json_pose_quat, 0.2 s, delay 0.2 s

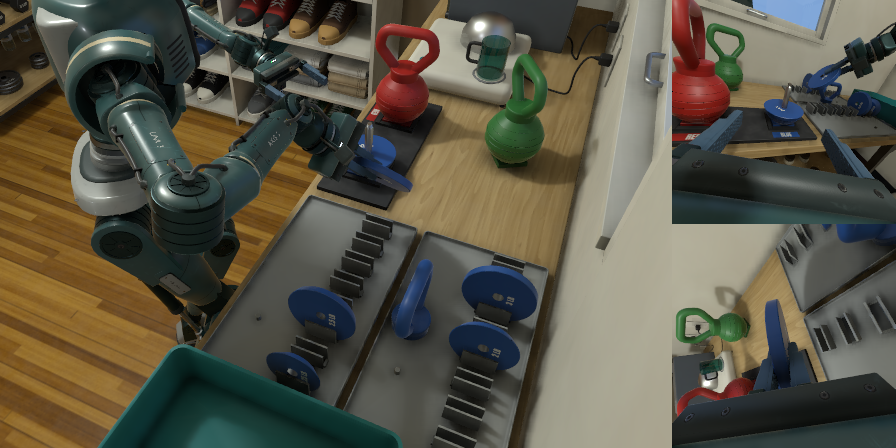R 447 -284 1022, 72 1 -70, -58 -55 -60, 14. L 392 81 971, 55 -83 -11, -83 -56 -1, 110. Base. Camera 189 -1044 1712, 17 67 -72, 97 -24 0
{"right": {"position": [0.447, -0.284, 1.022], "rotation": [0.190, -0.811, 0.437, -0.340], "gripper": 0.014}, "left": {"position": [0.392, 0.081, 0.971], "rotation": [0.312, 0.655, -0.353, 0.590], "gripper": 0.110}, "base": [0.000, 0.000, 0.000]}

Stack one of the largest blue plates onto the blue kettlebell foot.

{"right": {"position": [0.475, -0.209, 1.040], "rotation": [0.312, -0.726, 0.465, -0.398], "gripper": 0.000}, "left": {"position": [0.391, 0.081, 0.972]}}
